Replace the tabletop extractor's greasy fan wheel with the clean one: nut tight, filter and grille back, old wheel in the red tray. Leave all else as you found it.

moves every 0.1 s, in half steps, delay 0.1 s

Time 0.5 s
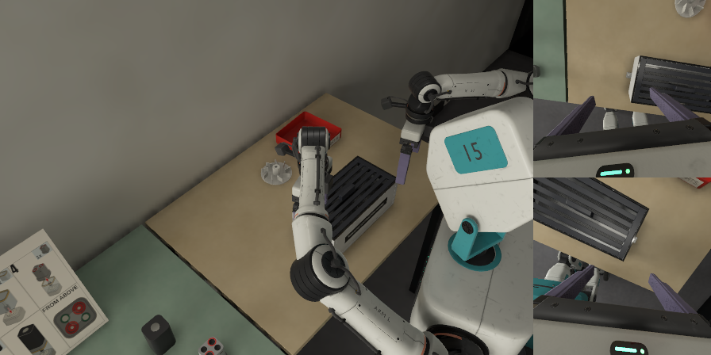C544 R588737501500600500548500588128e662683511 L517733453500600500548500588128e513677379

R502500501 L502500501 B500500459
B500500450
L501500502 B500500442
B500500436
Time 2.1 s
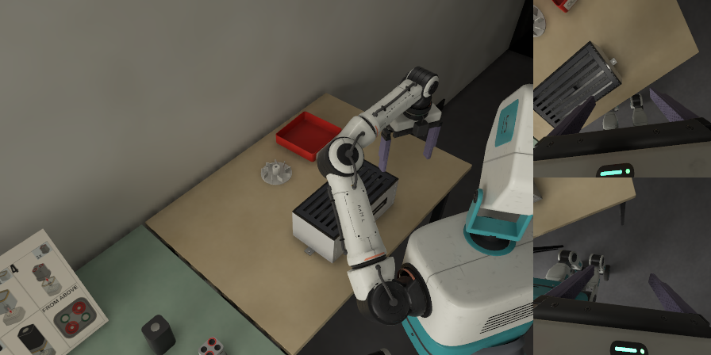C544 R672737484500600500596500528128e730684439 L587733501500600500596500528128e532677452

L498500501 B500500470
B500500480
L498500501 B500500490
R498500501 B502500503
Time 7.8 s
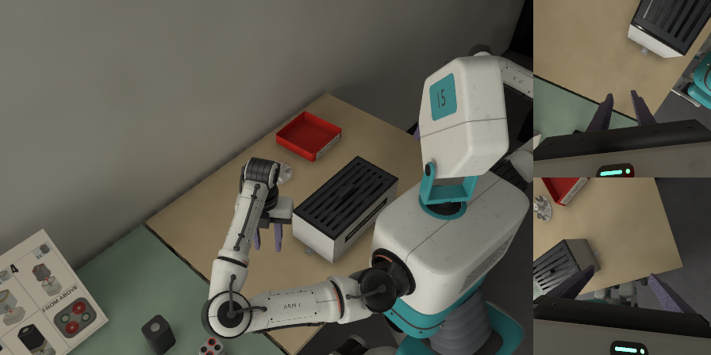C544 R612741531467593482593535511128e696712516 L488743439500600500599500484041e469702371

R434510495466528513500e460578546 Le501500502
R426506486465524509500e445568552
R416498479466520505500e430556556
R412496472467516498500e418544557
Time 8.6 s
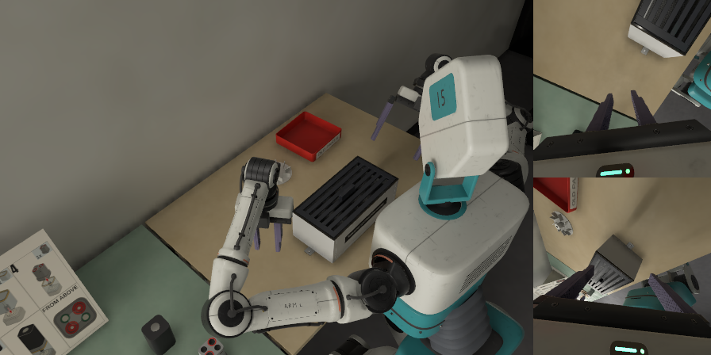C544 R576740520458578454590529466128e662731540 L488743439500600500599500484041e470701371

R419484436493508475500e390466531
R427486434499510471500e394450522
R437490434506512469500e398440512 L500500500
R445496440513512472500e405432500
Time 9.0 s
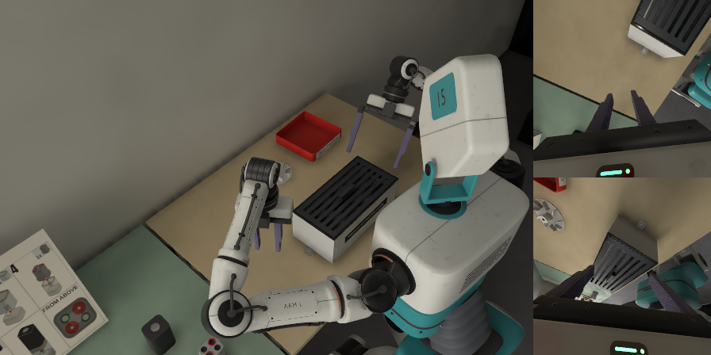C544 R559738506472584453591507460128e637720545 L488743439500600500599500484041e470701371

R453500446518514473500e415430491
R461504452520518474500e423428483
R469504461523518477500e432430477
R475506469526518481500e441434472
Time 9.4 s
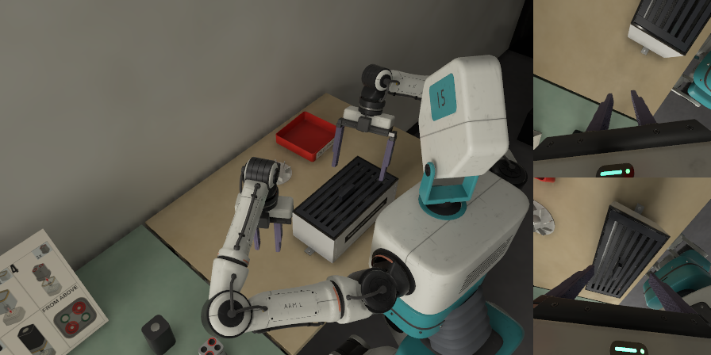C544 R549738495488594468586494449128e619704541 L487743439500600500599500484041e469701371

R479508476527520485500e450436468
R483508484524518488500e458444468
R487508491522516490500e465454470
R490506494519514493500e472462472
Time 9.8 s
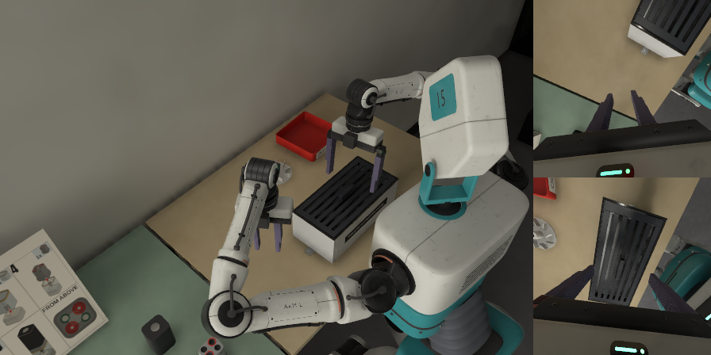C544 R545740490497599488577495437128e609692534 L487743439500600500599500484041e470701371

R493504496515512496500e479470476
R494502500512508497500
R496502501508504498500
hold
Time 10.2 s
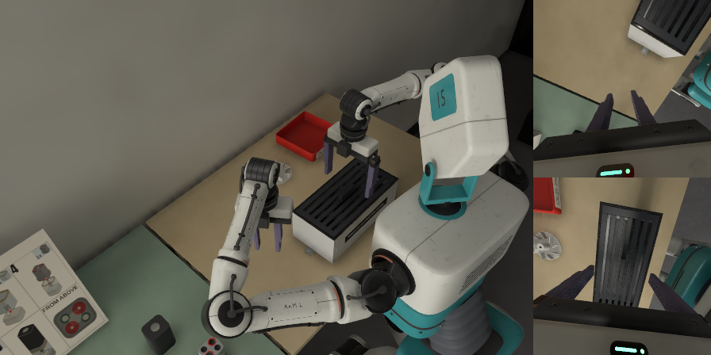C544 R543740490500600499572499430128e605687530 L487743439500600500599500484041e470701371

hold
R501504498499500502460
R501508498499500502460
R500506500500500500460
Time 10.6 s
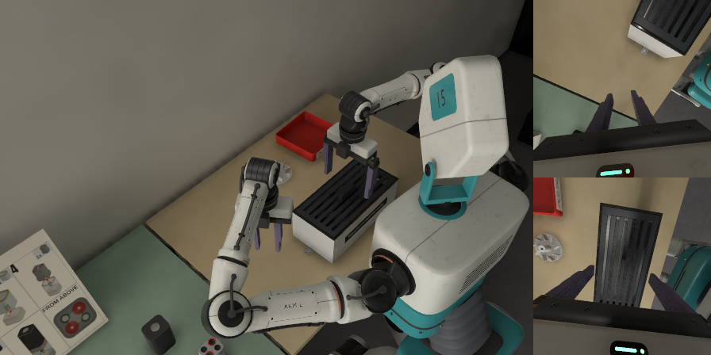C544 R543741489499600500571500430128e605688531 L487743439500600500599500484041e470701371

R500502500500500500500
R500500500500500500460
R500500500500500500460
R500500500500500500460
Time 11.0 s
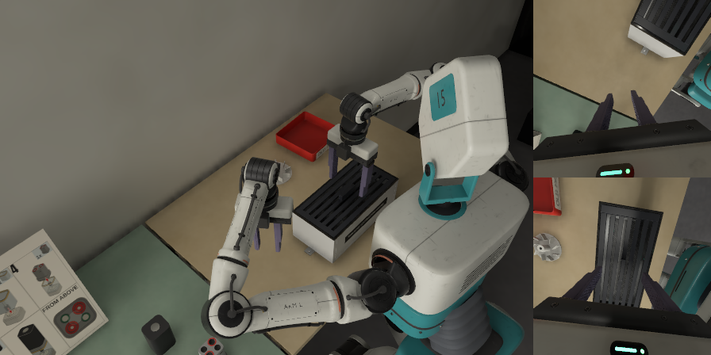C544 R543742489499600500571500430076e605688531 L488743439500600500599500484041e470701371

R500500500500500500476
hold
hold
R500514500
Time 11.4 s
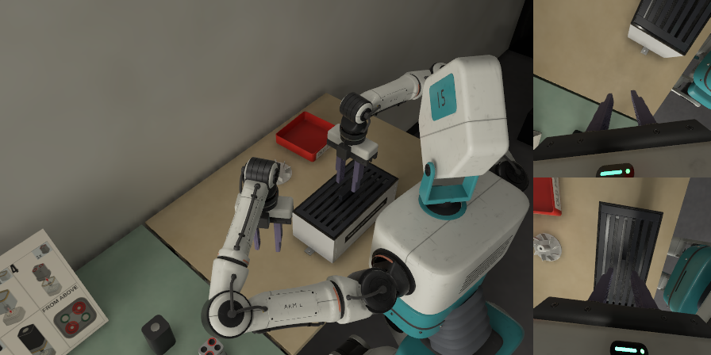C544 R543742489499600500572500430042e605688531 L488743439500600500599500484041e470701371

R502528499
R502534499
R500534500
R500526500
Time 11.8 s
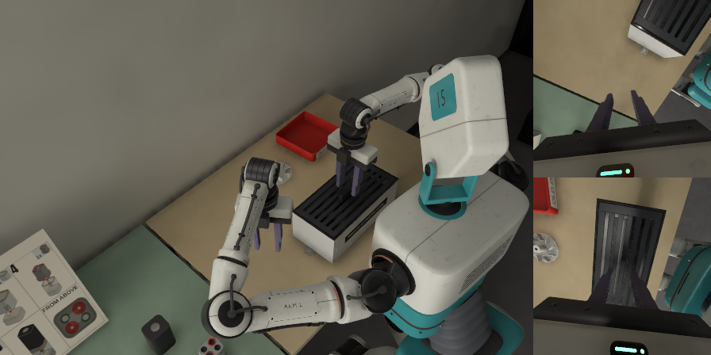C544 R544748489500600500571500430042e605691532 L488743439500600500599500484041e470701371

R500518500
R500508500
hold
R500500500
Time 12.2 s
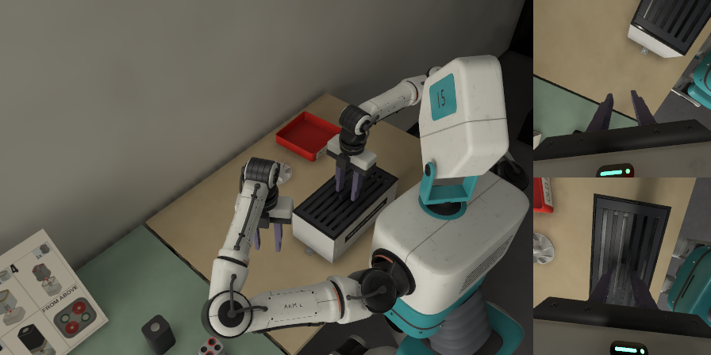C544 R544751489499600500571500430042e605692533 L487743439500600500599500484041e470701371

R500500500500500500460
R500500500500500500460
R500500500500500500460
R500500500500500500463
hold
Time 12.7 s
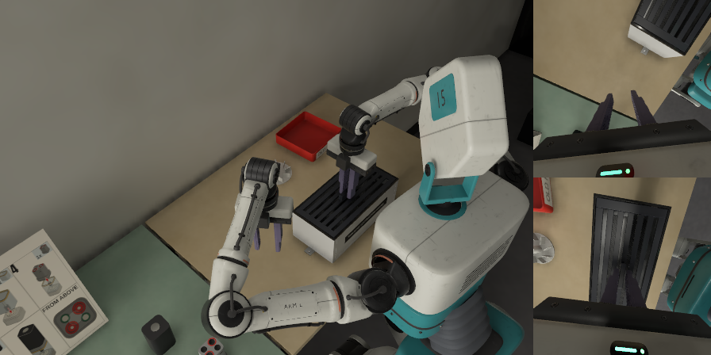C544 R544751489499600500571500430012e605692533 L487743439500600500599500484041e470701371

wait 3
R502484501500504500500
R505468505500508500500
R519460518499520498500
R535462532500532500500e546476509
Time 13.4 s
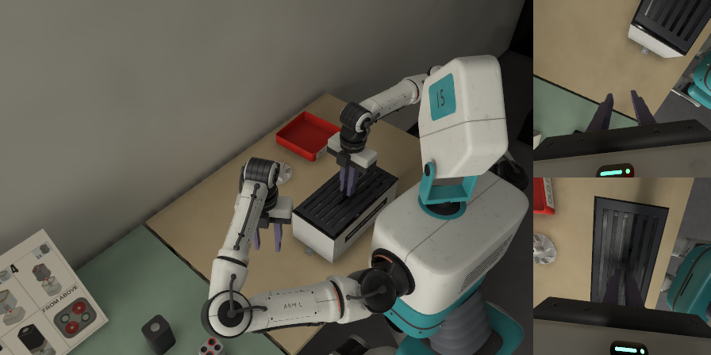C544 R545747490500600500568500427012e607690533 L487743439500600500599500484041e470701371

R545470544500534500500e562482515
R550480547500534500500
R550490549500536500500
R550494549502536499500
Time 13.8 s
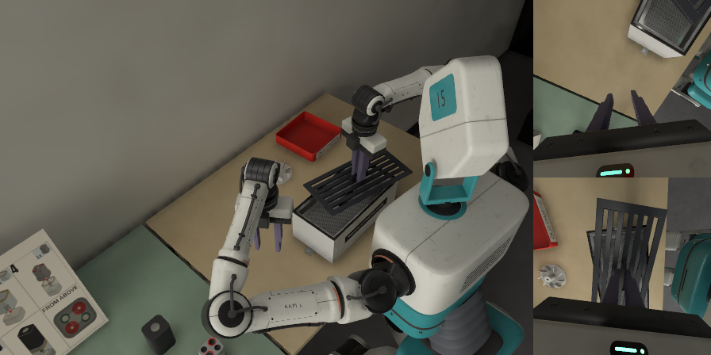C544 R555742500499600500546500411012e622688537 L487743439500600500599500484041e470702371

R551496551501534498500
R551498551499534498500
R550498549500536500500
R550498549500536500500
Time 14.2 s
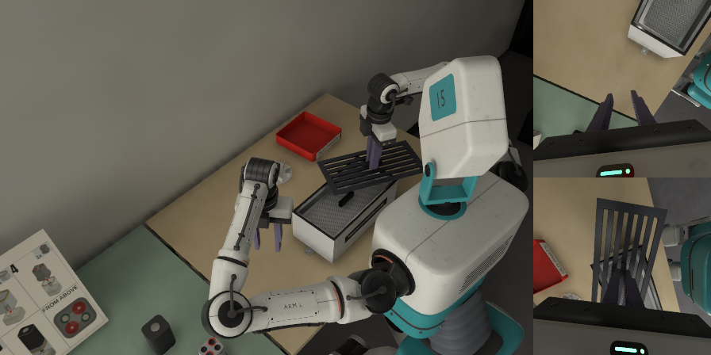C544 R566742511500600500521500402012e636691539 L487743439500600500599500484041e470702371

R550498549500534500500e562508500
R550498549500534500500e562508498 L502500501
R550498549502536499500e559512497 L516500514500506500500
R550500549501536498500e555516496 L533502531500512500500
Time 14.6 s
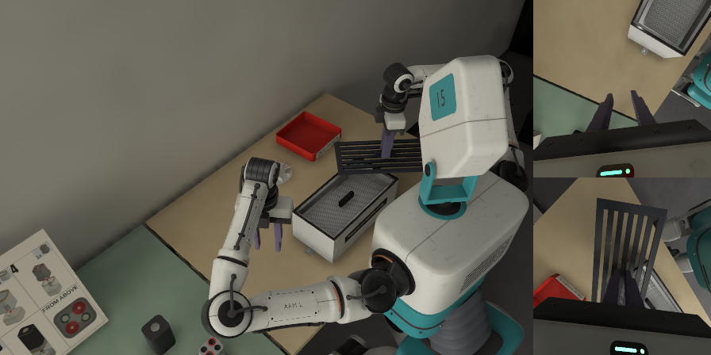C544 R577742522499600500493500400012e650693539 L488743440500600500599500484041e469701372

R551500551499534498500e554514492 L554502550500518500500
R550500549500534500500 L570502562500522500500
R550508549500536500500 L576502569501522502500
R548516547500536500500 L578502568500524500500
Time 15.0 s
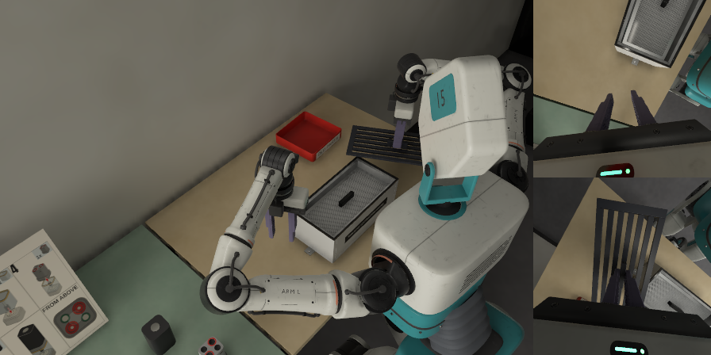C544 R588743533500600500466500406012e662698537 L501744452500600500595500469041e469694389

R542528543500536500500 L578504568499524498500
R539538537502534499500 L579504570501524498500
R530550529501534498500 L577502571502524499500e529474594
R522560521499532498500 L576502569502524499500e537476592
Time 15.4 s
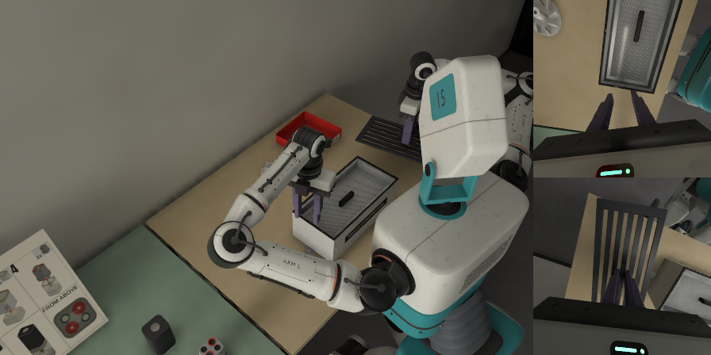C544 R598751542500600500442500419012e671704535 L518744467500600499588500453041e474688412

R514570513500522500500 L576504569502524499500e542484588
R508578506500512500500 L576506569502524499500e548490587
R502576501 L571506564502522499500e545496577
R500566500 L560508555501518498500e542500565
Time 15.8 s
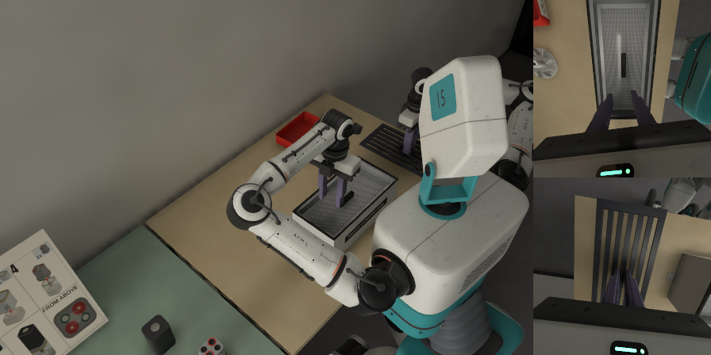C544 R600768545500600500430500428012e674710534 L535745482499600499578500437041e484685431

R499546498 L541512539501514498500
R499530498500500500530 L525512524502510499500
R499512498 L513508509
R499502498 L503502503
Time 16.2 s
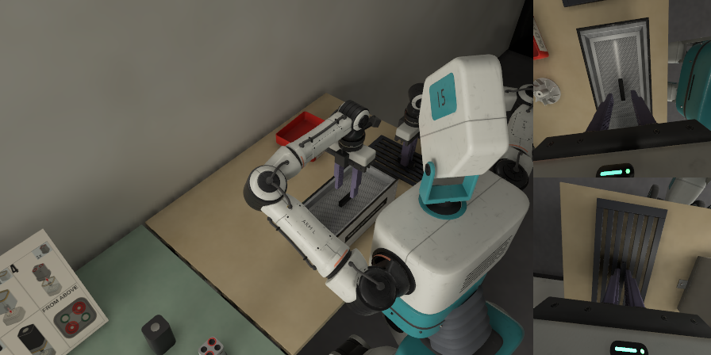C544 R600777545500600500430500428012e674712534 L544747489500600499571500430041e489686438

hold
hold
hold
R500496500
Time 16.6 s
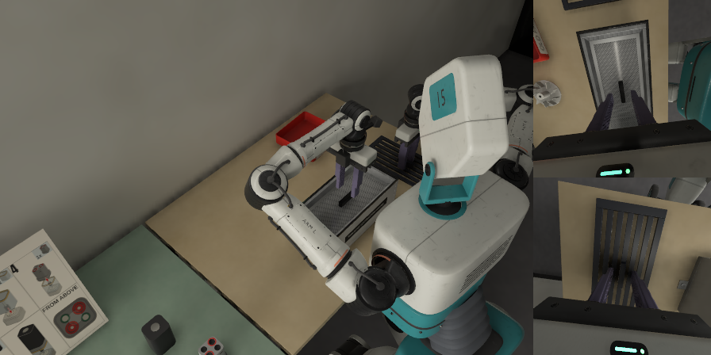C544 R600778544500600500430500428042e674712534 L544748490500600500572500430041e489686438

R500478500
R501454502
R500426500
R500408500
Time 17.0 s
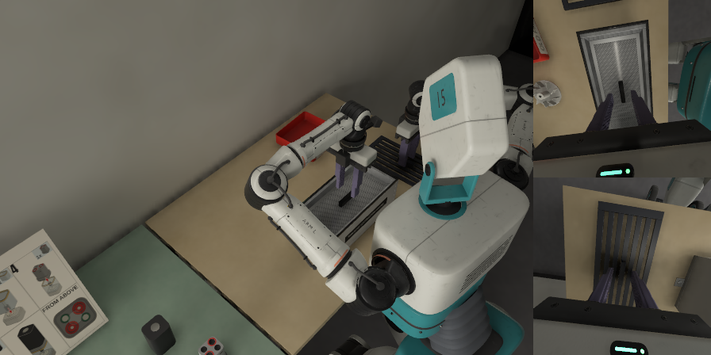C544 R600771544500600500430500428042e674710534 L544748490500600500572500430041e489686438

R500408500e490470501
R502420499e487466499
R500440500
R500462500500500500500
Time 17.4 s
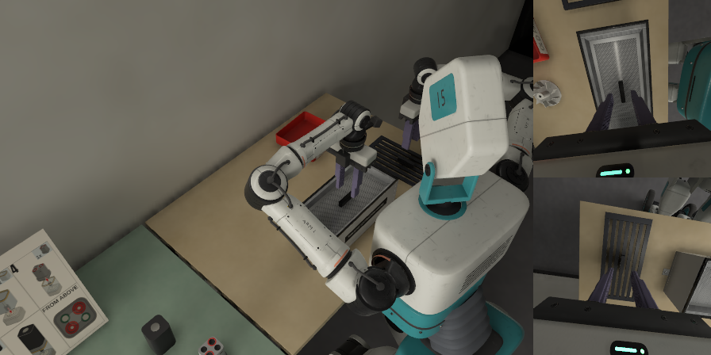C544 R600752544500600500430500428042e672703534 L544748490500600500572500430041e489686438

R500482500
hold
hold
hold
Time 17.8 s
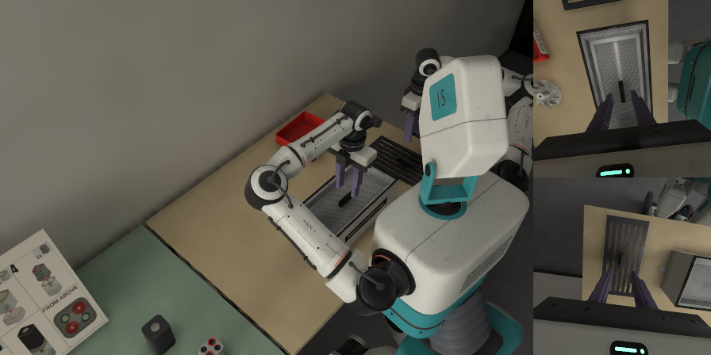C544 R600748544500600500430500428042e671703534 L544748490500600500572500430041e489686438

L502516499
L502534499
R500500500 L500542500
L500540500
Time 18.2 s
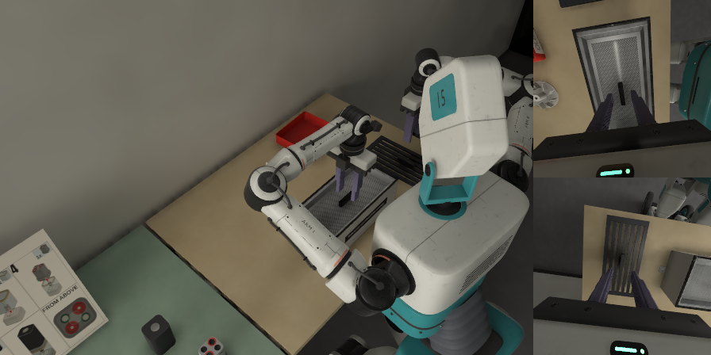C544 R600748544500600500430500428042e671703534 L544754490500600500572500430041e488689439

L500530500
L500520500
L500510500
hold
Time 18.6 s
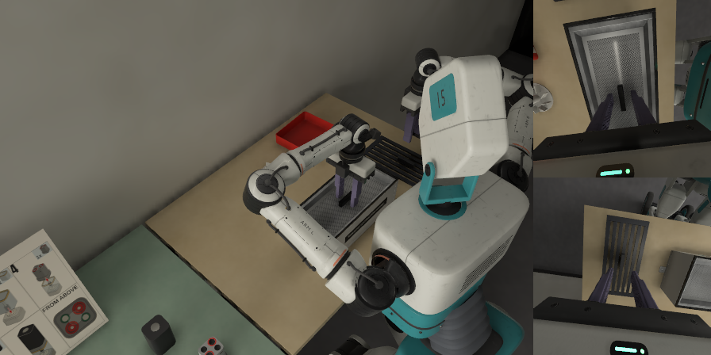C544 R600748544500600500430500428042e671703534 L544758490500600500572500430041e488692440

hold
L500500500502500499460
L500500500502500499460
L500500500500500500460
hold
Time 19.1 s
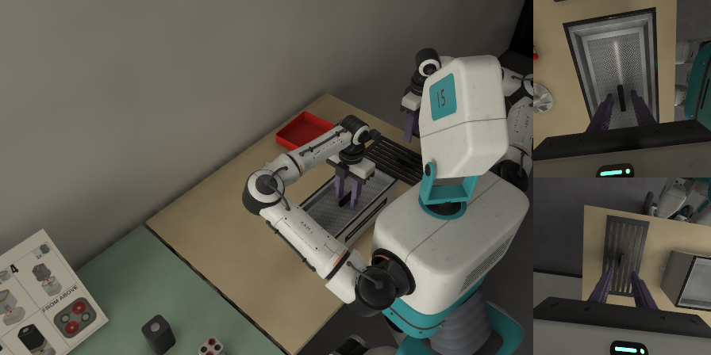C544 R600748544500600500430500428042e671703534 L544758490500600501572500430031e487692440

L500500500500500500480
hold
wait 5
L500482500
R498498499500502500500 L500462500e506478492
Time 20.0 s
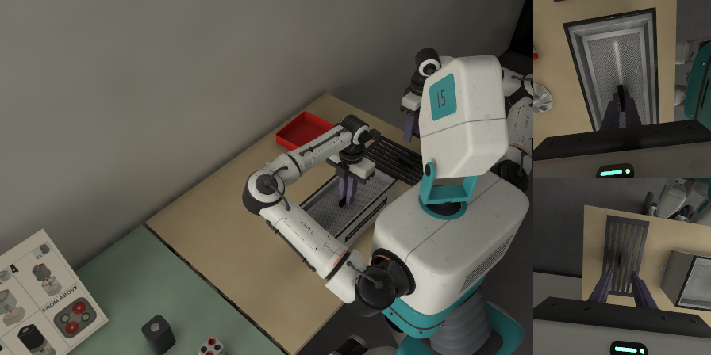C544 R600748544500600500430500428042e671703534 L544758490500600500572500430011e488691439

R489492488500514500500 L499444498500498500500e510468489
R477486477500526500500 L497436497500492500500
R469488467500534500500 L483444482500480500500
R464492464500536500500 L469460469500470500500
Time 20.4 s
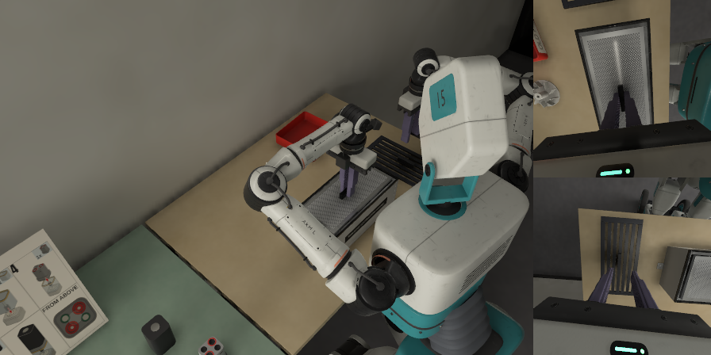C544 R597746541500600500421500439042e668700535 L543746489500600501575500434011e488685436

R461494463500536500500 L462476458500466500500
R461496463500538500500 L457486453498464501500
R461498461498538501500 L456492450498464501500e470492440
R461500461499538502500 L454496450500466500500e471494437
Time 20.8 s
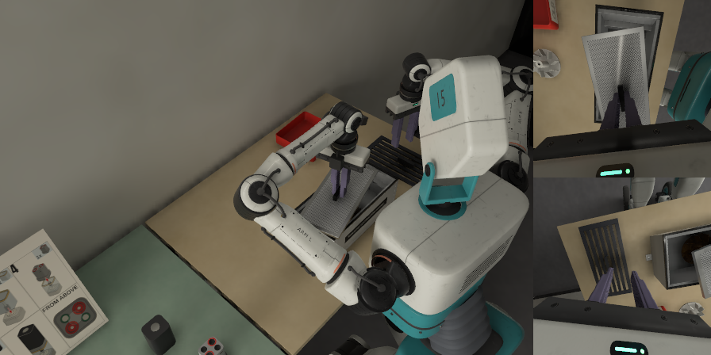C544 R588745533501600500407501463042e660695537 L534742479500600500590500456011e481683424

R463500462501538502500 L456498450500466500500e473500437
R461500463500538500500 L456500450498464501500e475504438
R461500463500538500500 L454500450498464501500e477506436
R461500463500538500500 L454500450498464501500e479508435
